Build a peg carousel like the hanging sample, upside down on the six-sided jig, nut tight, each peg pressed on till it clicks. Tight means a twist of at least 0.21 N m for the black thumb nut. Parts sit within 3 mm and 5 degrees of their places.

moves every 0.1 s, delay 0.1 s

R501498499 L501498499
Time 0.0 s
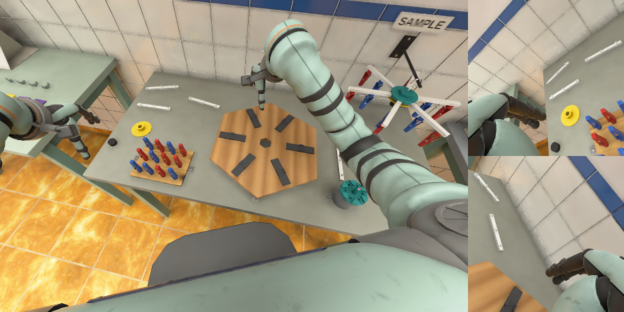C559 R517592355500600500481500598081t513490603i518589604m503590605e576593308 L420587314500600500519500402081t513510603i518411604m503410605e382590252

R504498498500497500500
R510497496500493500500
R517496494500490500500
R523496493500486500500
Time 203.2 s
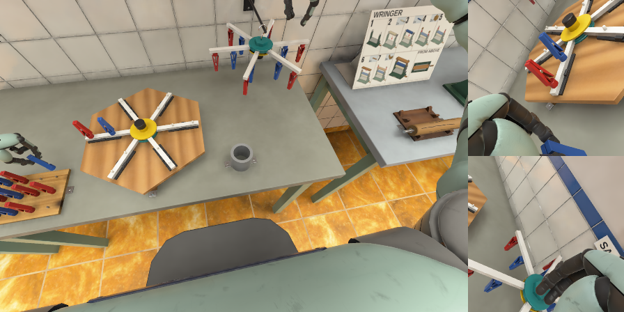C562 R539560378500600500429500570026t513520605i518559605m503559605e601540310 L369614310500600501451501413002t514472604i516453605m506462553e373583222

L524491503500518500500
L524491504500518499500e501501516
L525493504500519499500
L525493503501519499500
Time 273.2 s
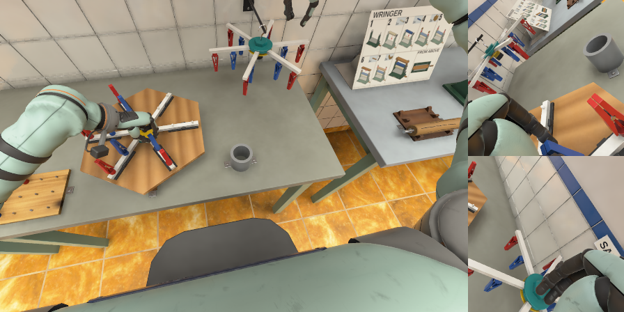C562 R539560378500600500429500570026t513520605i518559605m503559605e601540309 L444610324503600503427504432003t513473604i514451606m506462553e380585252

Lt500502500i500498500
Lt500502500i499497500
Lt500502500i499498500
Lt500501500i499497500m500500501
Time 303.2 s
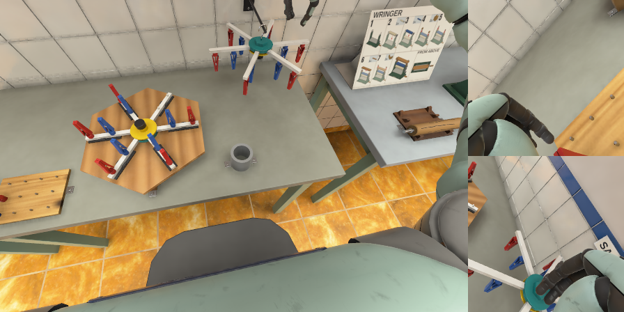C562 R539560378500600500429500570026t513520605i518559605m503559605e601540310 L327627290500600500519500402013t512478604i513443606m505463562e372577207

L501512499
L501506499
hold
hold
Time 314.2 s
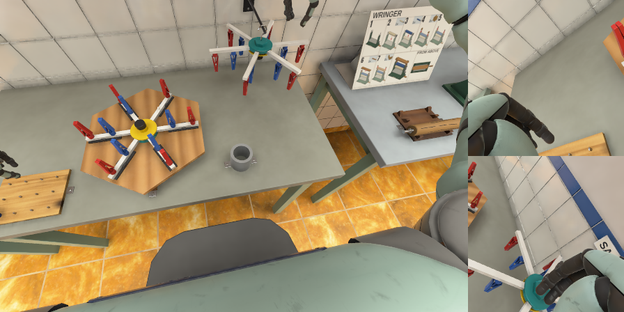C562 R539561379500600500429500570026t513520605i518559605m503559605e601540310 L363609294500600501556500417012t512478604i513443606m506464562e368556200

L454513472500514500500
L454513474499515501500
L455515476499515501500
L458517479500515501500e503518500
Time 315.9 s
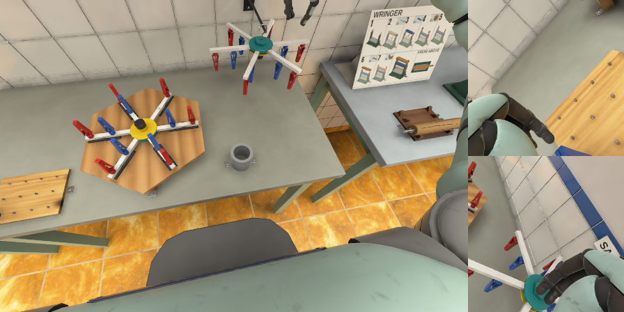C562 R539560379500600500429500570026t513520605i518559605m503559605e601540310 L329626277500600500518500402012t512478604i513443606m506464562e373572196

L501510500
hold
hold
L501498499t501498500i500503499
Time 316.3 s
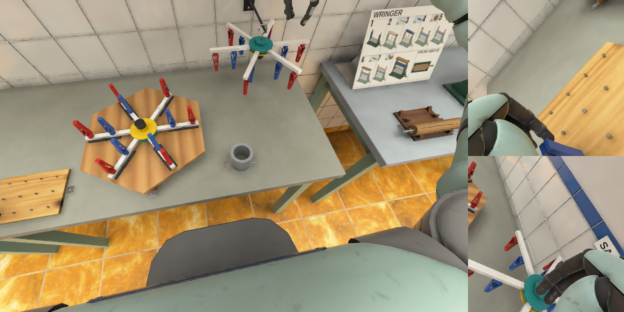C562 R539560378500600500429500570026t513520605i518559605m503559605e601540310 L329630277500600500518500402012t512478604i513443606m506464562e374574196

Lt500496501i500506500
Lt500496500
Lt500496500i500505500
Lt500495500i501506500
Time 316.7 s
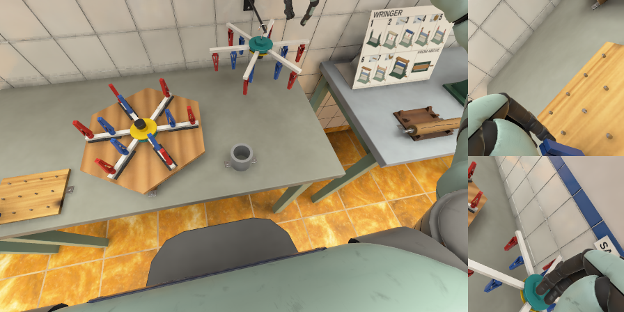C562 R539560379500600500429500570026t513520605i518559605m503559605e601540310 L329630277500600500518500402005t513474605i513449606m506464562e374574196

Li501506500
Li500503500
Lt501495498i501506498
Lt501489496i502511495m500500498
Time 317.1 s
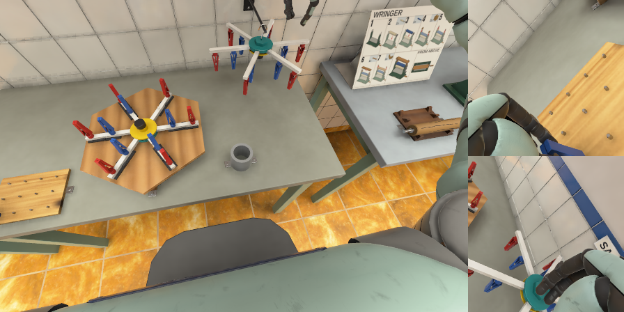C562 R539560379500600500429500570026t513520605i518559605m503559605e601540310 L329630277500600500518500402002t513473605i513452606m506464562e374574196

Lt502485495i503514494m500500497
hold
Lt501485495i501514495m500500497
Li501514494m500500497
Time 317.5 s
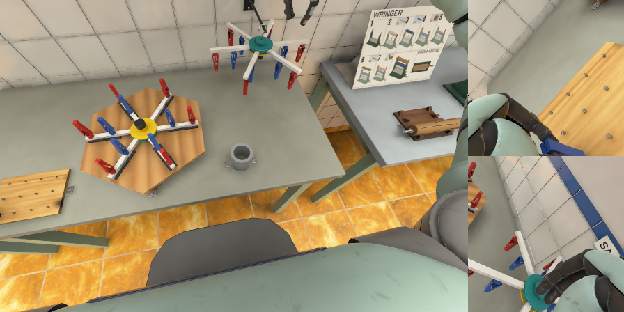C562 R539560378500600500429500570026t513520605i518559605m503559605e601540310 L329630277500600500518500402001t513472604i515453605m506464560e374574196

Lt502486495
Lm500500497
hold
hold
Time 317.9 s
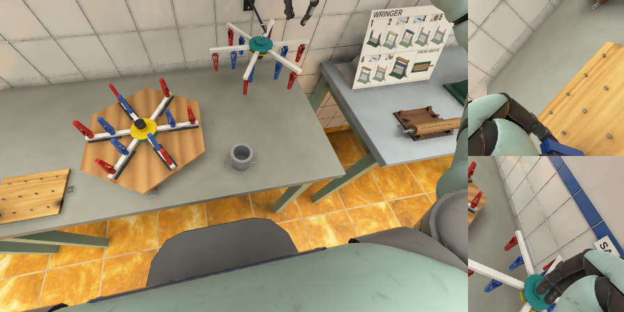C562 R539560378500600500429500570026t513520605i518559605m503559605e601540310 L329630277500600500518500402001t512472604i515453605m506464556e374574196

L502498500m500500498
L502498501
hold
Lt503486495m500499499
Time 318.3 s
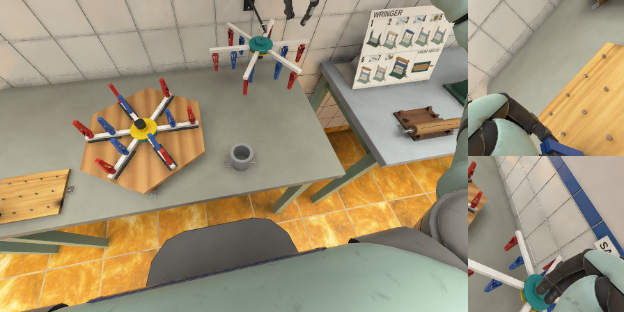C562 R539560378500600500429500570026t513520605i518559605m503559605e601540310 L329630278500600500518500402001t512471604i515453605m506464554e374574196

hold
hold
L505489500
L510479502500498500500
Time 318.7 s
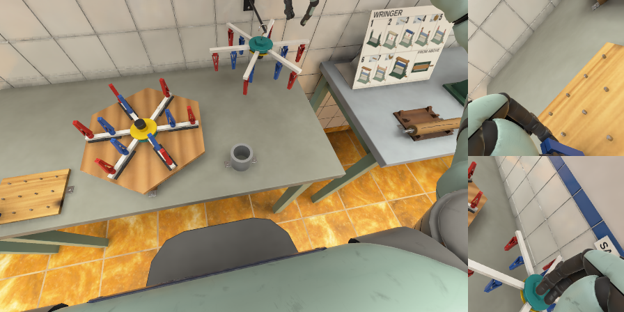C562 R539560378500600500429500570026t513520605i518559605m503559605e601540310 L330629278500600500518500402001t513472604i515453605m506463553e374572196

L522475506500494500500
L536474510500491500500
L543475514500490500500e498477492
L545477516500490500500
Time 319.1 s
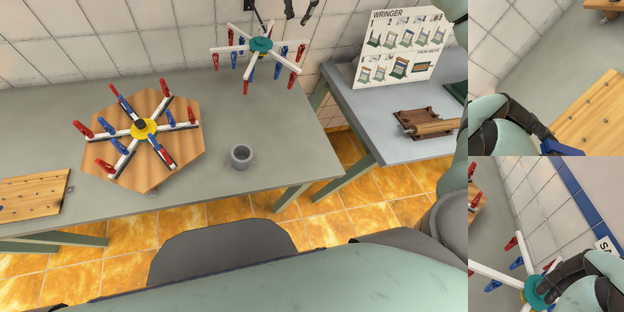C562 R539560379500600500429500570026t513520605i518559605m503559605e601540310 L344618283499600500530500405001t513472604i515453605m506463553e372562191

L545477518501490500500
L544479519501490499500
L543480521500490499500
L544481523500490499500
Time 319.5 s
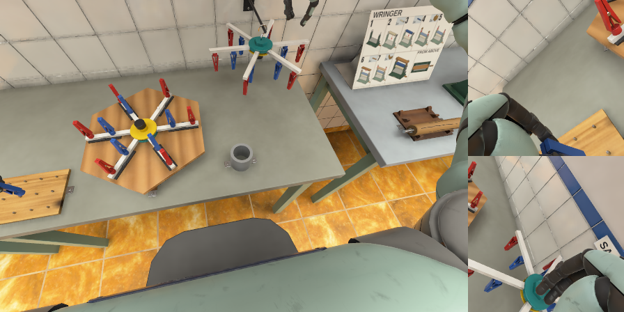C562 R539560379500600500429500570026t513520605i518559605m503559605e601540310 L363610292499600500545501410001t513472604i515453605m506463553e369555197

L544482524501489499500t504485495
L542482525501489499500e490482545
Re499500501 L539483527500489499500e493505548
L538484529500489499500e496526552
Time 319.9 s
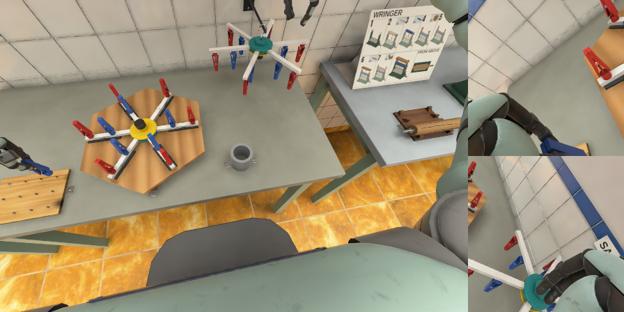C562 R539560378500600500429500570026t513520605i518559605m503559605e601540310 L381603303499600500559501419001t515472604i515453605m506463553e365550215

L540484532501490499500e502533560
L540485533501491500500e508530564
L538486534501491500500
L537488536501490500500
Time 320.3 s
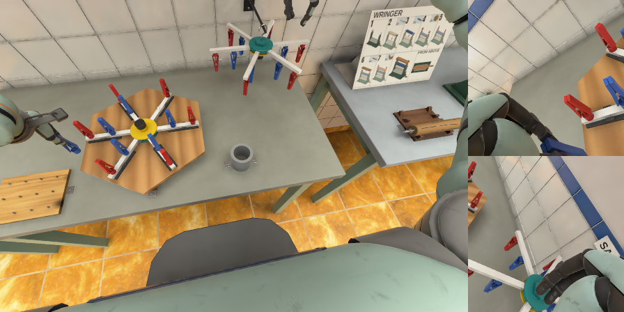C562 R539560378500600500429500570026t513520605i518559605m503559605e601540310 L399597318499600500571501429001t515472604i515453605m506463553e369562243

L537489536501490501500
L536490537501490501500
L535492538501490500500
L534494538501490500500e533481551
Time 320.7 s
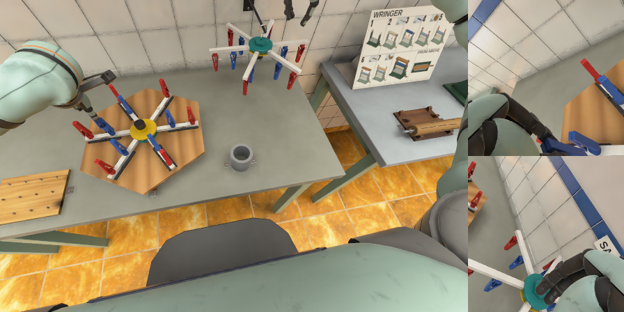C562 R539560378500600500429500570026t513520605i518559605m503559605e601540309 L414594335498600500581502441001t515472604i515453605m506463553e380562269

L533497538501490500500e536476547
L531499539501490500500e540483542
L530504539502490499500
L528510538502490499500
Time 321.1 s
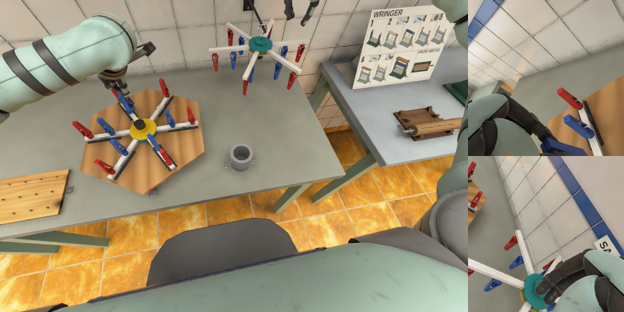C562 R539560378500600500429500570026t513520605i518559605m503559605e601539309 L428595352497600500589502455001t515472604i515453605m506463553e398554288

L523518531501490499500
L517524522501492500500t501485495
L509522512502494500500
L502517504502496499500
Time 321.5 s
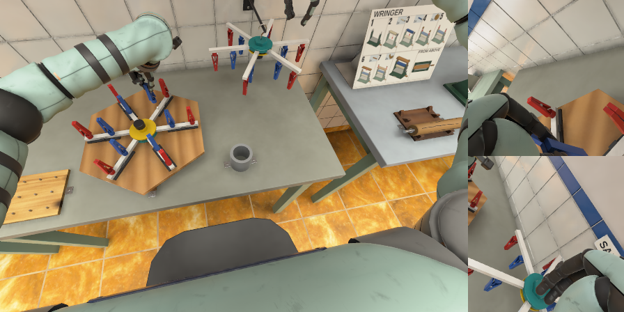C562 R539560378500600500429500570026t513520605i518559605m503559605e601539309 L437604363497600500594503467001t515472604i515453605m506463553e414558295

L499509500
hold
L499500498
hold
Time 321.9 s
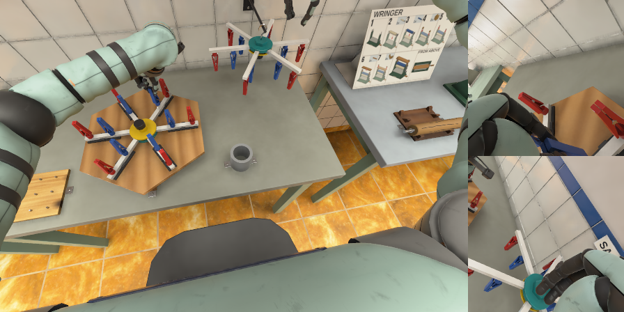C562 R539560378500600500429500570026t513520605i518559605m503559605e601539309 L437606364498600501595503468001t515472604i515453605m506463553e415560296

hold
hold
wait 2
L498498497
hold
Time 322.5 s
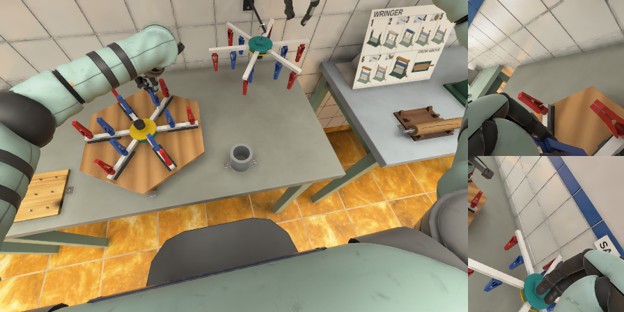C562 R539560378500600500429500570026t513520605i518559605m503559605e601539309 L436607364498600501595503468001t515472604i515453605m506463553e415560295

hold
hold
L499500497498501501500
L499502496497502502500
L499502497
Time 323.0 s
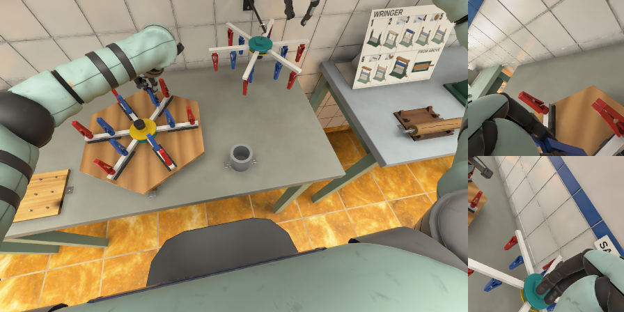C562 R539560378500600500429500570026t513520605i518559605m503559605e601539309 L436607363497600499594503467001t515472604i515452605m506463553e415560296

L499502498
L500504498
L500506498
L499508498
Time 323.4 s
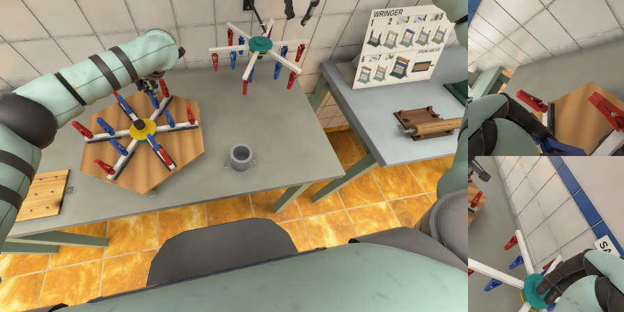C562 R539560378500600500429500570026t513520605i518559605m503559605e601539309 L436609363496600498594503467001t515472604i515453605m506463553e415562295

L499509498
L499508499
hold
hold
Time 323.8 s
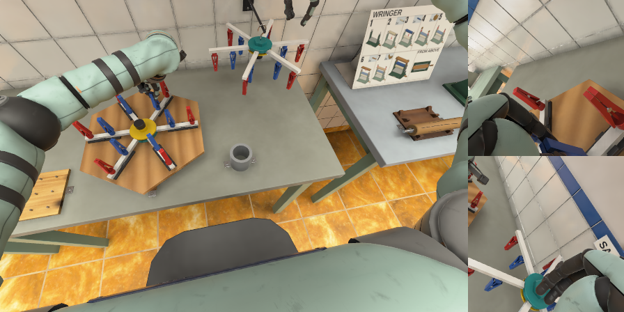C562 R539560378500600500429500570026t513520605i518559605m503559605e600540310 L436611364496600499594504467001t515471604i515452605m506463553e415563296

hold
L499500498t501489496i501510496
L499497498t500496499i500504499
Lt500501500i500499500
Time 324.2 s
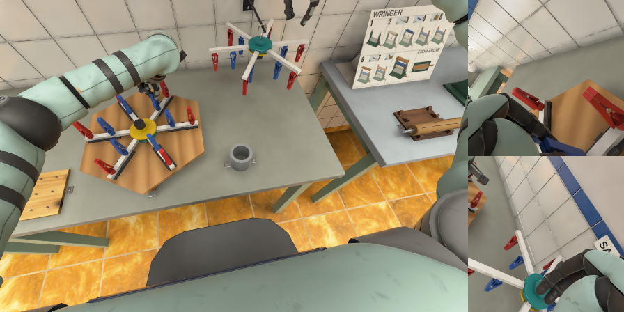C562 R539560378500600500429500570026t513520605i518559605m503559605e601540309 L436611364496600498594503467001t515471604i515452605m506463553e415562296

L499498498t500501500
Lt500502500i500499500
Lt500502500i500498500
Lt500503500i500498500
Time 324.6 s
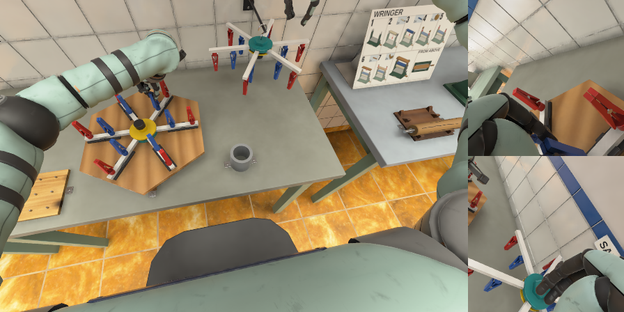C562 R539560378500600500429500570026t513520605i518559605m503559605e601539309 L436610363496600498594503466005t514474604i515450606m506463553e415562295

Lt500502500
Lt499500500i499498500m500501503
L499497498t499501500i499497500m500501506
L498489498500501500500t499506500i499491500m500501506
L493480497500503499500t499512500i499487500m500500505
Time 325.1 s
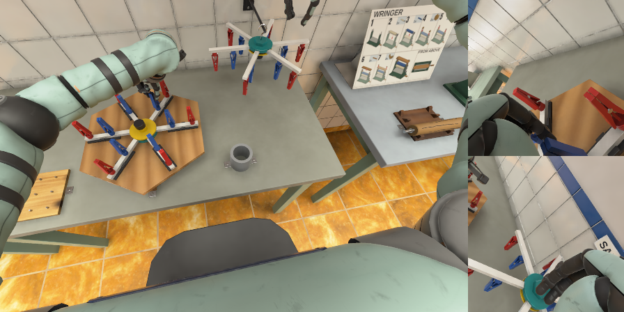C562 R539560378500600500429500570026t513520605i518559605m503559605e601539309 L436610363496600498594503466008t513476604i514446606m506464557e415561295

L479476494500505499500t499516500i499483500m500499504
L464477492500507499500t500516500i500484500
L455482490500509499500
L451487489500509499500
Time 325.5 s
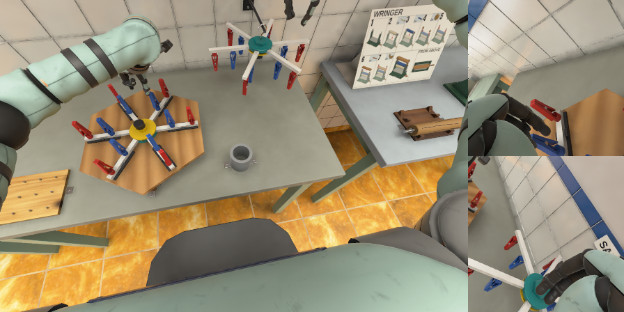C562 R539560378500600500429500570026t513520605i518559605m503559605e601539309 L425600361497600499591502458035t513493605i513427606m506463562e400558289

L450490489500509499500i500499500
L451492489500509500500
L451493490500509500500
L451494490500509499500
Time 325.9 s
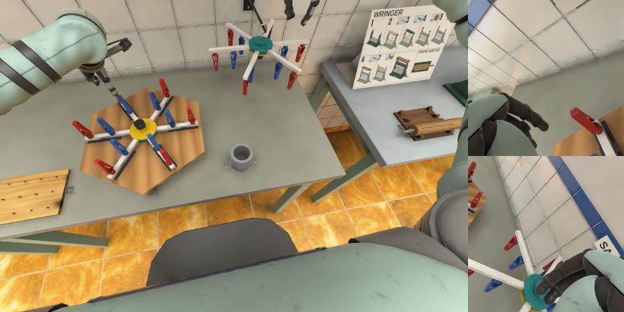C562 R539560378500600500429500570026t513520605i518559605m503559605e601539309 L403597357498600499584502445040t513497605i513425606m506463562e385557276

L450495489501508499500
L450495489501508499500
L451496489500509500500
L452497489500509500500
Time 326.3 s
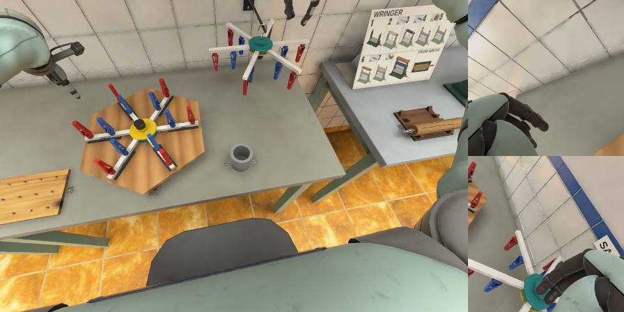C562 R539560378500600500429500570026t513520605i518559605m503559605e601540309 L381595353499600500576501435040t513497605i513425606m506463562e376555264

L455497490500509499500
L459498491500508499500
L469498493500505500500
L480498495501503500500
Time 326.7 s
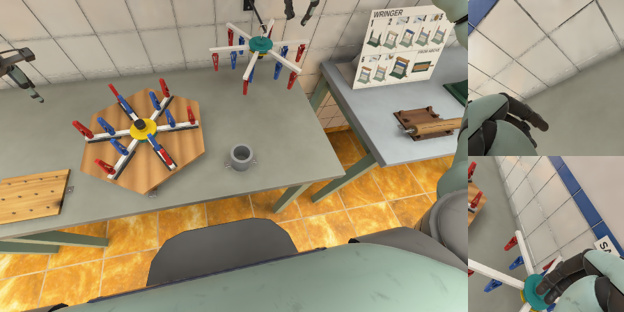C562 R539560378500600500429500570026t513520605i518559605m503559605e601540309 L362595349500600500567499426040t513497605i513425606m506463562e372554256

L490498497501502500500
hold
hold
hold
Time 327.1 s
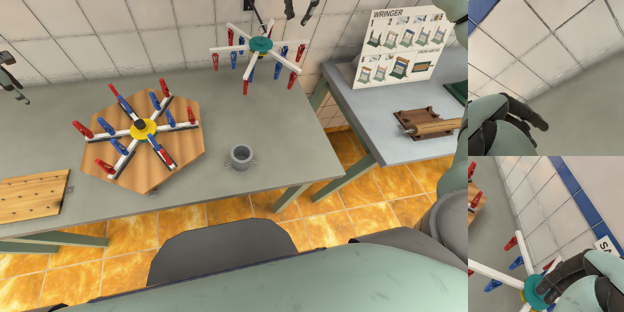C562 R539560378500600500429500570026t513520605i518559605m503559605e601540309 L357595348501600500565500424040t513497605i513425606m506463562e372554255

hold
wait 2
L503499499
hold
L501498499
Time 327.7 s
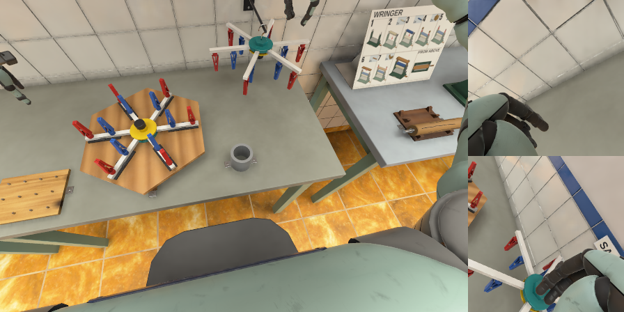C562 R539560378500600500429500570026t513520605i518559605m503559605e601540309 L358595348500600501565500424040t513497605i513425606m506463562e372554255

hold
hold
L503499498500505500500t500495500i500503500
L506499497500510500500t500490500i500508500
L508498495500514500500t500489500i500510500
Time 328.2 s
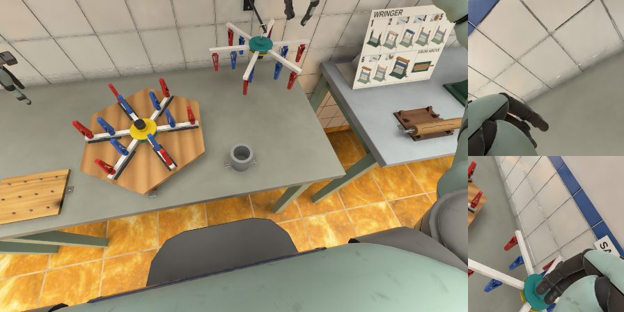C562 R539560378500600500429500570026t513520605i518559605m503559605e601539309 L359595348500600500561500421037t513495605i513426606m506463562e371554254

L509498494500517500500t500490500i500510500
L510499494500518500500t500491500i500511500
L510499494500518500500t500492500i500506500
L510499494500518500500t500497500i500505500
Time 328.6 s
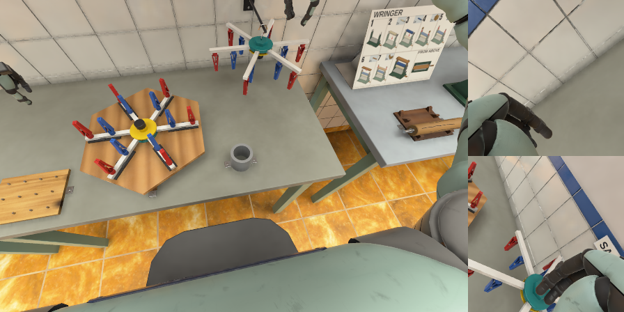C562 R539560378500600500429500570026t513520605i518559605m503559605e601540309 L363595346500600500538500408018t513482605i513439606m506463562e369554250

L511500494500518500500t500501499i500503499
L511500495500518500500t500496499i500507498
L511499494500518499500t500498500i500501500
L511499494500518499500
